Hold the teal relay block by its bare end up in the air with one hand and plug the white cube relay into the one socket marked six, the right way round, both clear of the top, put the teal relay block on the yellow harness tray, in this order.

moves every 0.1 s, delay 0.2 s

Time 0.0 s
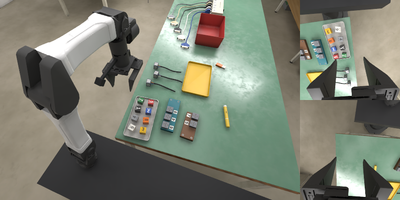C557 R628622273502600499406502534075 L470621343500600500406499534075

hold
R494502504
R486505510501500500500
R474509517
R464511523502500500500
R457513527
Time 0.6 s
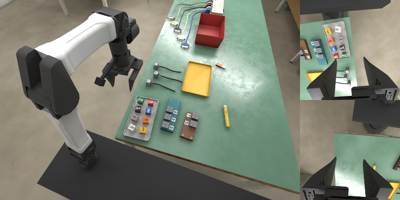C557 R625623276501600499406502534075 L470621343500600501406499533075

R455515528502500499500
R454517529503500499500
R453516531
R452515532502501500500
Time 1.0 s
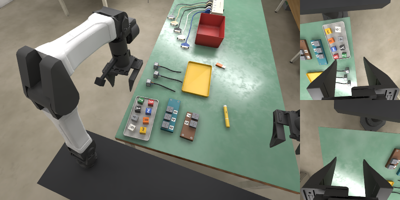C557 R608629287502600501406501533075 L470621343500600501406499533075

R451516533502500500500
R452517531502500499500
R452517530502500499500
R453516531
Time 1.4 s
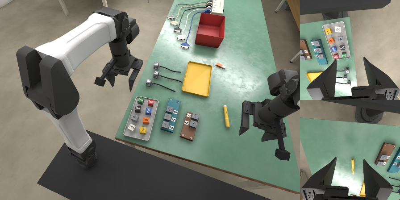C557 R589635299501600505406500533075 L470621343500600500406499533075

R454516532502500500500
R454518533503500500500
R453519532503500499500
R451520533
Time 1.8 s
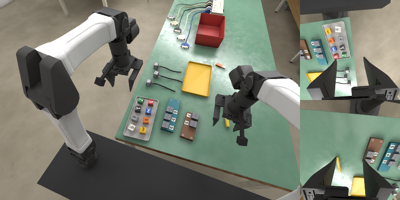C557 R570642311501600507406499533075 L470621343500600501406499533075

R450519533502500499500
R452520532502500499500
R454522531502500499500
R456523529502500500500
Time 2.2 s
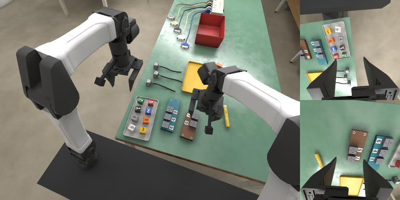C557 R551649324502599510406498534075 L470621343500600501406499533075

R460524526502500500500
R465523523
R470521520501500499500
R477516515
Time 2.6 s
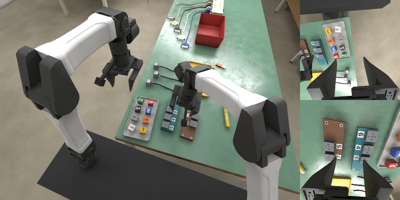C557 R534658335502599513406497534075 L470621343500600500406499533075

R484512509
R491508504
hold
hold
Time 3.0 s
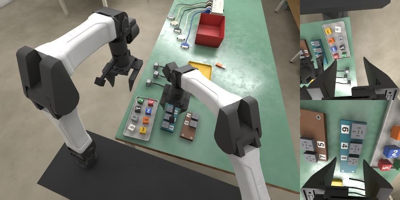C557 R525663340502599514406497534075 L470621343500600500406499533075

R500502500500500499500
hold
R501507499500499499500
R502514498
R503520498499499499500
R502520498
